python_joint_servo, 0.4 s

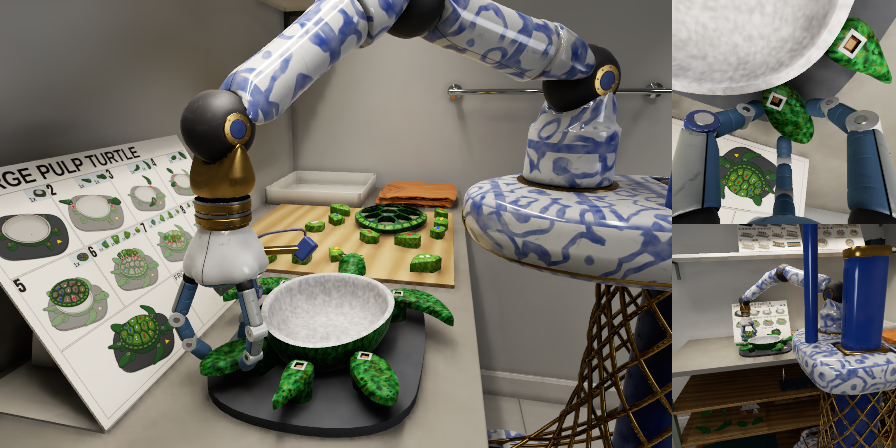R joints -31 66 26 62 -28 55 -27, 501 421 858, 2 3 -100, 9 100 3, 47, tips 0 -31 146, 29 17 147, -26 15 146. Torso joints 591. Base. Camera 272 847 1149, 22 -93 -29, -97 -23 -1
arm.servo_j([-0.538, 1.157, 0.450, 1.084, -0.495, 0.969, -0.468])
arm.gripper.move(0.047)
arm.move_thumb(0.000, -0.031, 0.146)
arm.move_index(0.029, 0.017, 0.147)
arm.move_middle(-0.026, 0.015, 0.146)
torso.move(0.591)
base.move(0.000, 0.000, 0.000)

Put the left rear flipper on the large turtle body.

arm.servo_j([-0.538, 1.157, 0.450, 1.084, -0.495, 0.969, -0.467])
arm.gripper.move(0.053)
arm.move_thumb(0.000, -0.036, 0.146)
arm.move_index(0.033, 0.019, 0.147)
arm.move_middle(-0.029, 0.017, 0.146)
